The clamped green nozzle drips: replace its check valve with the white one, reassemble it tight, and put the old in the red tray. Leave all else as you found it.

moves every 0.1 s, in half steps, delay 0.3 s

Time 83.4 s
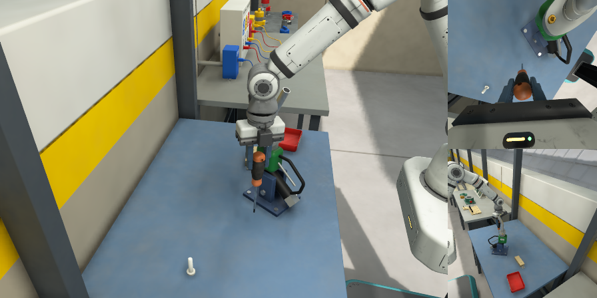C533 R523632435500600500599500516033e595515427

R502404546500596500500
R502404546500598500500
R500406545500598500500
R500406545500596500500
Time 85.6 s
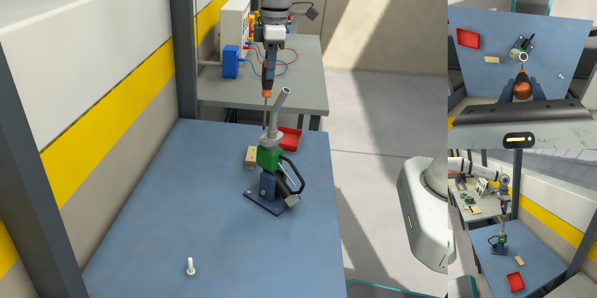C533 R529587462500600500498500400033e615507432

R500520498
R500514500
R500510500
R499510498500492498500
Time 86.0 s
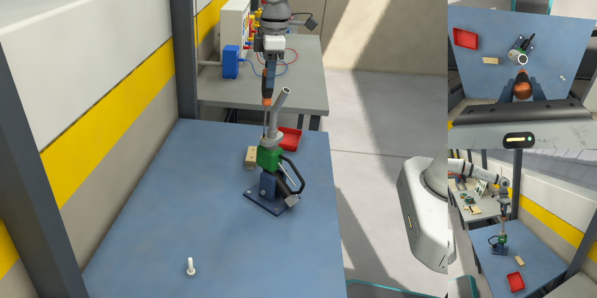C533 R529592462500600500498500400033e614507433

R499508498500478498500
R502506500500454500500
R501506502498428500500
R501506504498410500500
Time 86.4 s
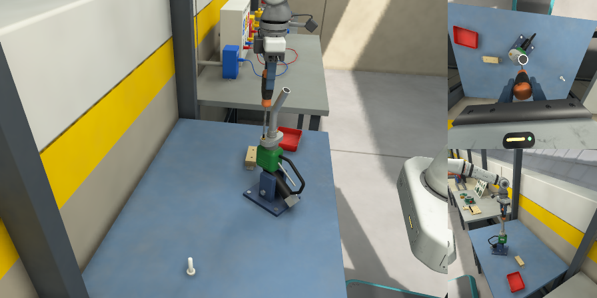C533 R529592461500600501505501400033e614507432

R498506501500404498500
R498504501500402498500
R500504502500402500500
R500504500500404500500
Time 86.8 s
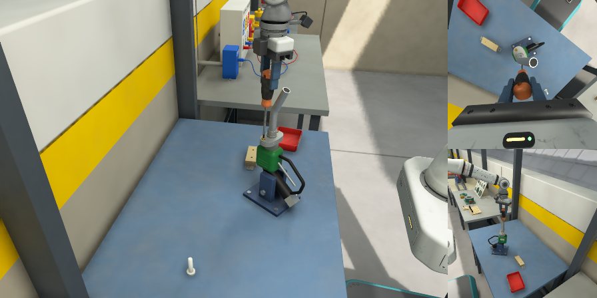C533 R529592462500600500559500419033e614507433

R500506502500404500500
R496506499500402498500
R496504499500402498500
R498506500500404500500
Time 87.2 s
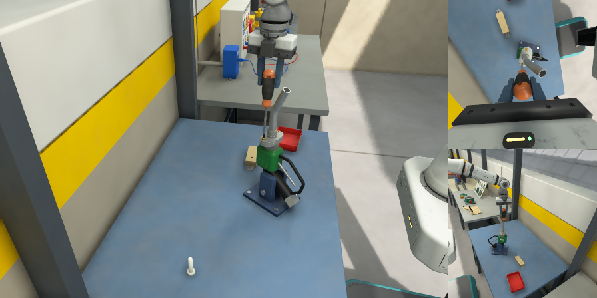C533 R529592462500600500597500475033e614507433

R498506500500404500500
R498506501498404500500
R498506501498402500500
R499506498500402500500
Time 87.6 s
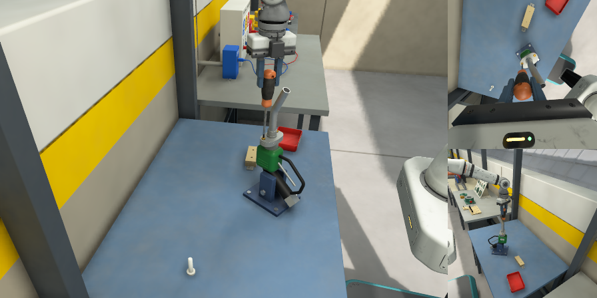C533 R529592462500600500591500542033e613508433

R499506498500404500500
R499506498500404500500
R498506500498402500500
R499506496500402500500
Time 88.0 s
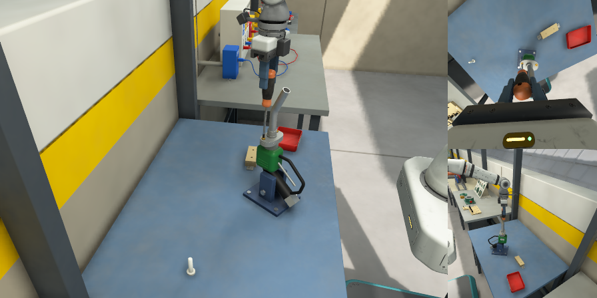C533 R528592462500600501543500590033e613508433

R499506498500404500500
R499506496500404500500
R500506500498404500500
R500506500498402500500
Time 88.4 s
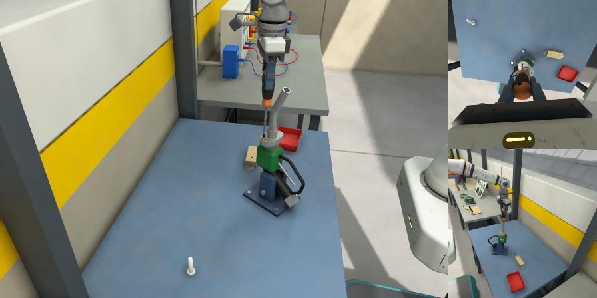C533 R528592462500600501476499597033e613508433

R500506500498402500500
R501506496500404500500
R501506496500404500500
R501506496500402500500
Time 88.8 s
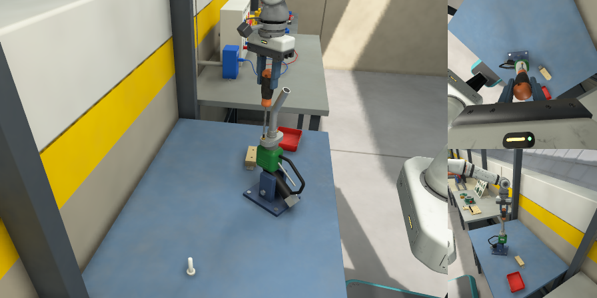C533 R528592462500600500419500559033e613508433

R502506500498402500500
R502506500498404500500
R503506497500404500500
R499506498500404498500
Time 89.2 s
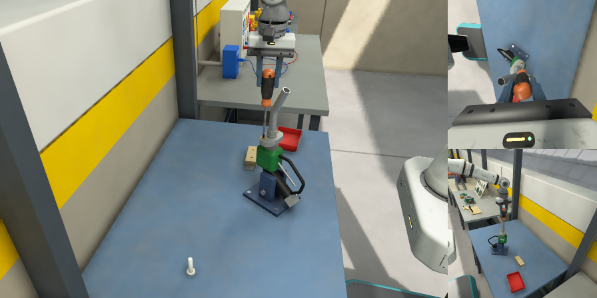C533 R528592461500600500400500494033e613508433

R500506498500402498500
R502506500498416500500
R502506500498452500500
hold
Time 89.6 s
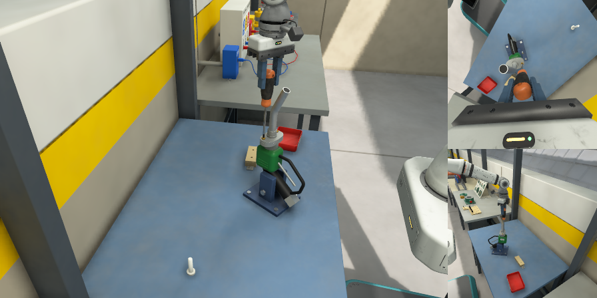C533 R529592461500600501426501432033e613508433

hold
hold
R500496500
R500490500498508500500
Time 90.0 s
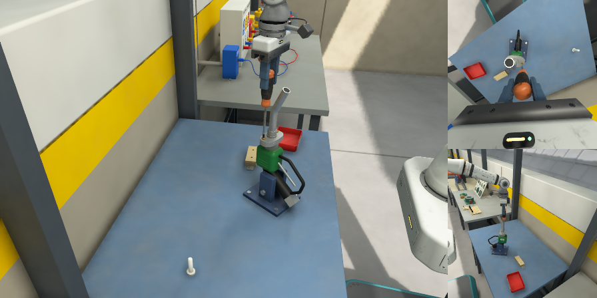C533 R529592461500600500442500419033e613507433

R500488500498550500500
R502492500500594502500
R498498501500616500500
R498500500500620500500
R498500500500622500500
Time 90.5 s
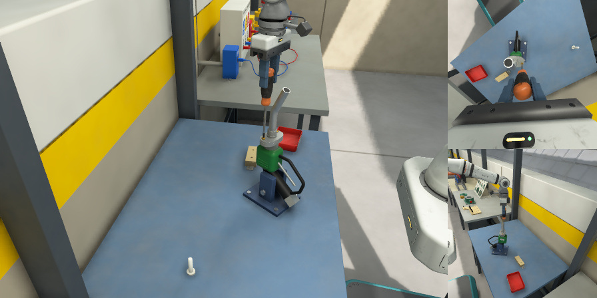C533 R529590461500600500425500434033e614507433

R498498500500622500500
R498498501500622500500
R497500503498622500500
R499500504498622500500
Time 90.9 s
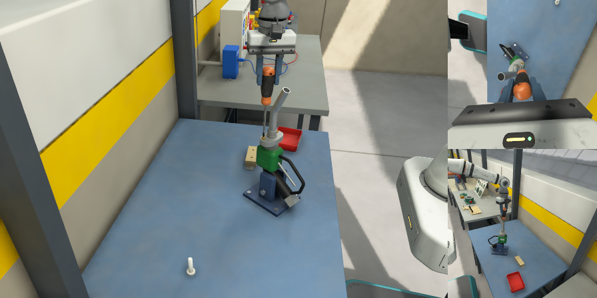C533 R528590461500600500401500514033e614507433

R501500502500622500500
R501500502500624500500
R500500500500624500500
R500498500500622500500
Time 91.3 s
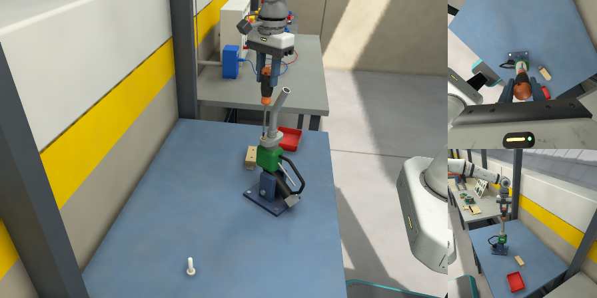C533 R528590462500600499448500585033e613508433

R502498500500622500500
R502498500500622500500
R505500503498622501500
R503500503498622501500
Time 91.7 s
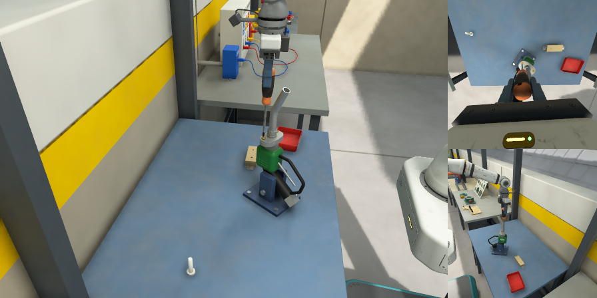C533 R528590462500600500532500595033e613508433

R502500500500622500500
R502498499500622500500
R503500497500624500500
R502498499500624500500
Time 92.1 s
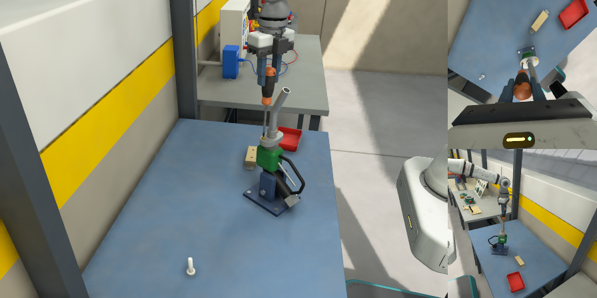C533 R529590463500600499593500536033e614508433

R500498498500622500500
R503500497500622502500
R503500497500622502500
R500500500498622500500
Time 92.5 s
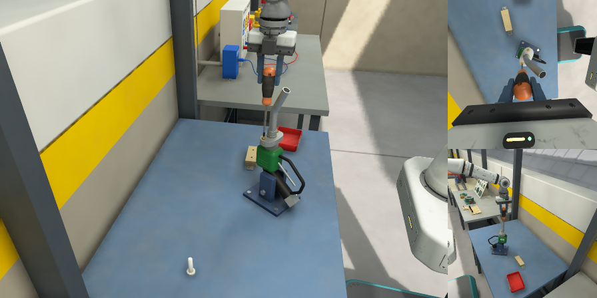C533 R529590462500600500587500450033e614507433

R498502500498614500500
R498510500500574500500
R501512496502522500500
R500508502500456500500
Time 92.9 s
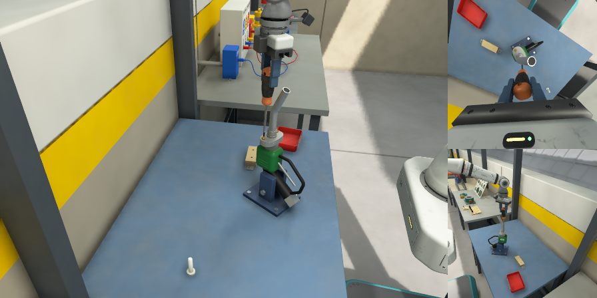C533 R529591462500600499518499402033e614507433

R501506502500406500500
R501506502500382500500
R502506500502376500500
R497506503500374498500
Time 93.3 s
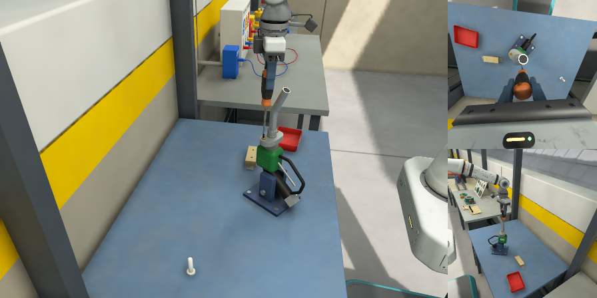C533 R529592462500600500518500402033e614507433

R497506503500374498500
R499504504500376500500
R498504500502376500500
R498504500502376500500
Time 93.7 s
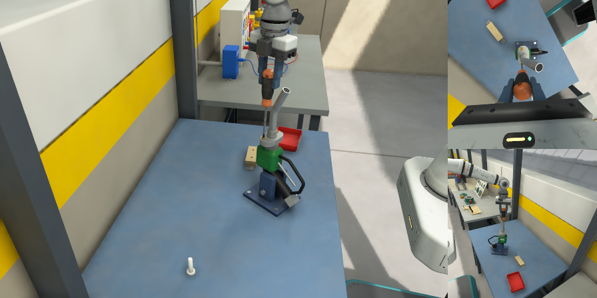C533 R529592462500600500587500450033e613508433

R494504501500374498500
R498504501500374500500
R496504501500374500500
R496504499500376500500
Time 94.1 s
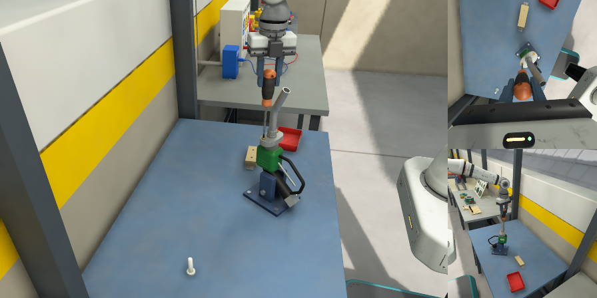C533 R529592462500600500594500535033e613508433

R499504496502376500500
R500504500500376502500
R500504498500374502500
R499504498500374500500
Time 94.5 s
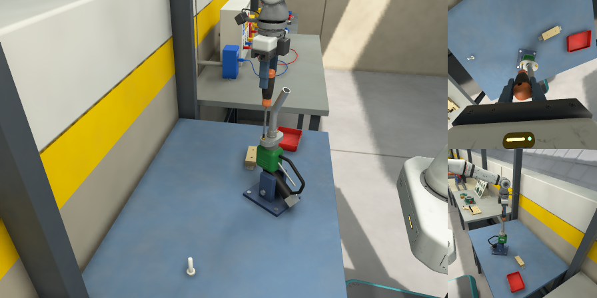C533 R528592462501600500533500595033e613508433

R499504496502376500500
R499504498500376500500
R500504498500374500500
R500504498500374500500
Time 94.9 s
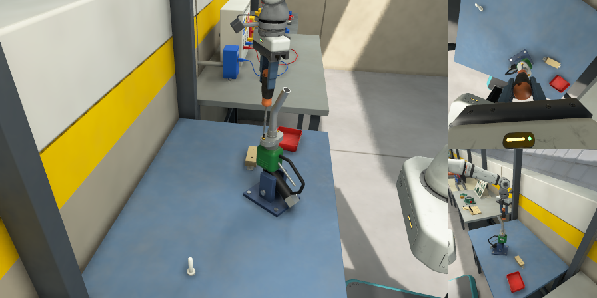C533 R528592462500600500448500585033e613508433

R500504498500376500500
R502504499500376500500
R502504499500374500500
R502504499500374500500
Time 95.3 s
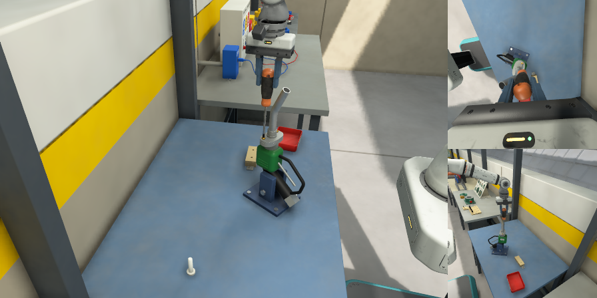C533 R528592461500600500401500514033e613508433

R502504500500384500500
R502504500500424500500
hold
hold
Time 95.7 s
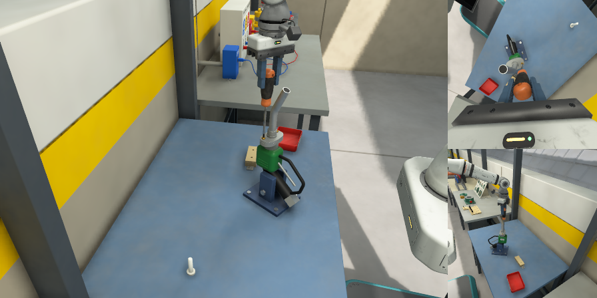C533 R529592461500600500426500433033e613508433

hold
R500498500
R500490498500506500500
R498490501498548500500
R498494501498592500500
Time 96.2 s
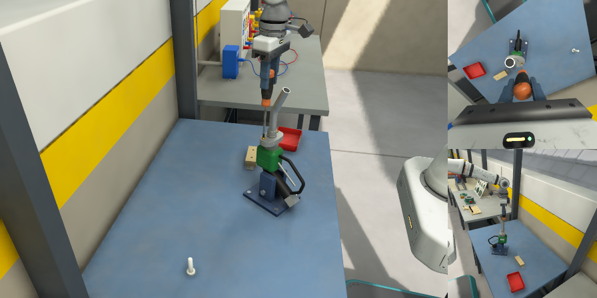C533 R529592461500600500443500418033e614507433

R498500500500616500500
R500500500500622500500
R498498500500624500500
R498498501500622500500
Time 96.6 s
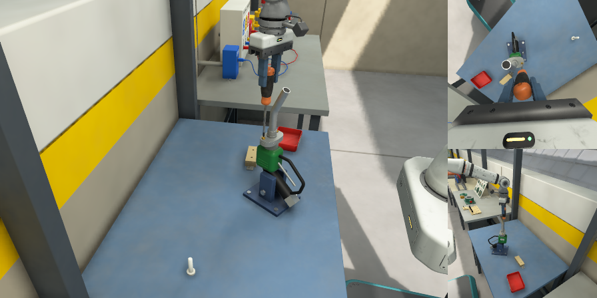C533 R528591462500600499414500450033e614507433

R498500500500622500500
R500500500500622500500
R499498504498624500500
R499500506498624500500
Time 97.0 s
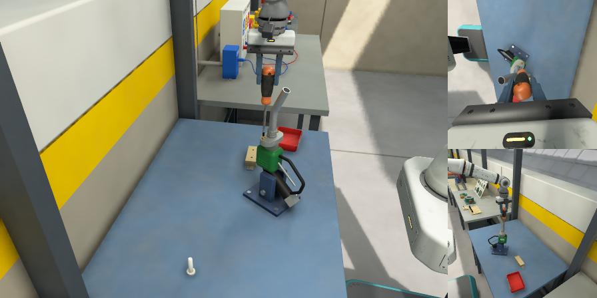C533 R528591462500600500406500534033e613508433

R500500502500622500500
R502498500500622500500
R502498500500622500500
R502500500500622500500
